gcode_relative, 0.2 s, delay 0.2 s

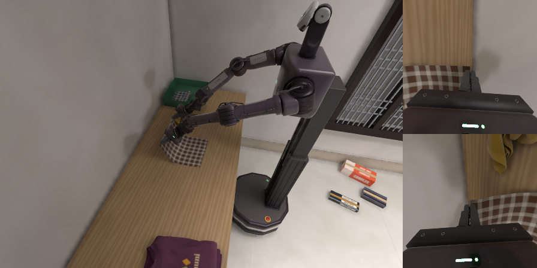R 748 -69 182, 75 1 -66, -66 -1 -75, 2. L 745 179 182, 75 19 -64, 66 -8 75, 2. Base. Camera 332 998 1145, 14 -70 -70, -98 -22 2

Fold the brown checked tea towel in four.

T1 G91 G1 X-9.4 Y-0.1 Z0.4 A0.2 B1.1 C0.0 S0.0
T2 G91 G1 X-7.4 Y-0.3 Z0.0 A0.1 B0.7 C0.0 S0.0
